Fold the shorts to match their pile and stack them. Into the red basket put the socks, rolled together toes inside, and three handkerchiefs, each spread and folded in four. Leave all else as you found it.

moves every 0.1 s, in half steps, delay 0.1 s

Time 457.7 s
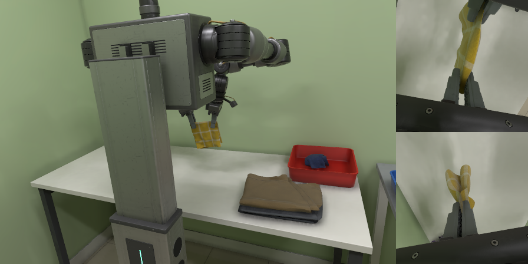C517 R509595562483597518475513404003e578513535 L487595567523597507476513404009e429505600

B435500500
B432500499
B433500499
B434500500
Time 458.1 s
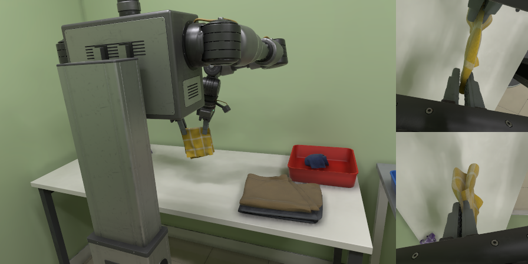C517 R499595537483597519475514404003e568513512 L477595543524597508476514404009e420505576

B440500500
B446500500
B454500500
B466500500
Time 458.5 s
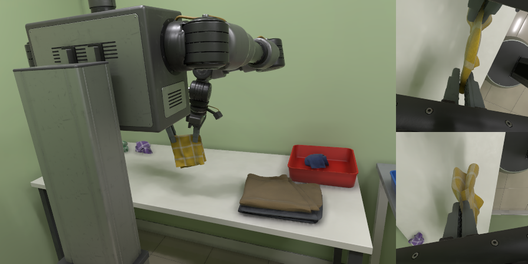C517 R488594510483597519475514404003e557513484 L466594516524597508476514404009e408505548

B478500500
B491500499
B498500495
B501500487
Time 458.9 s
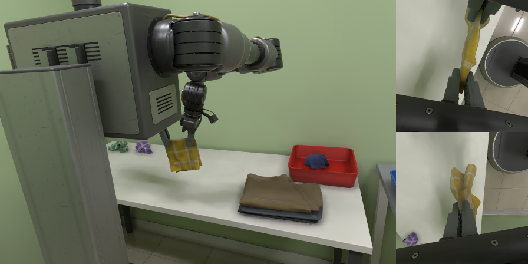C517 R485594503483597519475515404003e555513478 L463594509524597508475514404009e407505543

B500500477
R502498496 L502498496 B500500467
R502498493500500500500 B500500458
R503498495 B500500449
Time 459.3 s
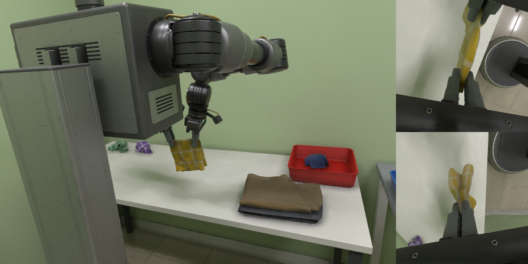C517 R492595500485597520468514406003e560513467 L471595507524597506469513406009e418505545

L503500500500502500500 B500500441
B500500435
B500500430
R500500497 B500500424
